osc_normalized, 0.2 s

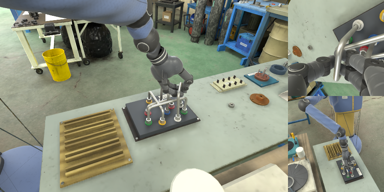R 1009 -198 151, 55 5 -84, -78 40 -48, 0, tips 0 -7 175, 15 5 176, -15 7 177. Camera 759 -699 562, 15 76 -63, 98 -20 -1

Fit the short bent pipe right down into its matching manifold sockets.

[0.000, -0.001, 0.000, 0.000, 0.000, 0.000, 0.74, 0.000, -0.053, 0.002, 0.000, 0.055, 0.006, 0.000, 0.061, 0.006]
